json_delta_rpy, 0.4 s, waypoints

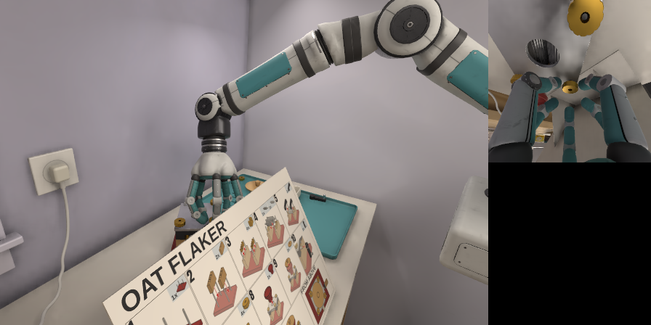R 568 367 918, -34 29 -90, -94 -6 34, 44, tips 0 -35 147, 33 -7 146, 17 23 145, -17 22 145, -27 -9 145. Base. Camera 166 722 1259, 62 -70 -36, -73 -68 4

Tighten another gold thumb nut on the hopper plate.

{"arm": {"position": {"x": 0.3, "y": -0.5, "z": 0.4}, "grip": 0.38, "thumb": {"thumb_x": 0.0, "thumb_y": -3.0, "thumb_z": -0.1}, "index": {"index_x": 4.0, "index_y": -4.0, "index_z": 0.0}, "middle": {"middle_x": 5.2, "middle_y": 8.0, "middle_z": 1.5}, "ring": {"ring_x": -5.5, "ring_y": 8.7, "ring_z": 1.8}, "little": {"little_x": -9.0, "little_y": -3.0, "little_z": 1.0}}, "base": {"forward": 0.1, "left": -0.1, "turn_left": 0.0}}
